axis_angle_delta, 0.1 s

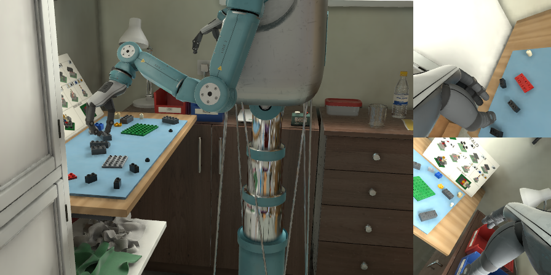R 301 -469 284, 0 0 -100, 100 0 0, 96, tips 15 -12 123, 21 106 124, 4 106 125. L 428 319 160, 0 0 -100, -49 -87 0, 23, tips 15 -28 124, 21 -65 125, 4 -66 125. Base. Camera -167 1580 557, 22 -93 -29, -97 -23 0

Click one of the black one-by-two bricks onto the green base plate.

right position: -0.1 0.1 0.1
left position: -0.1 0.1 0.0; gripper: 2.3; thumb: 0.0 0.0 0.0; index: 0.0 0.0 0.0; middle: 0.0 0.0 0.0
base: 3.0 -3.0 2.4
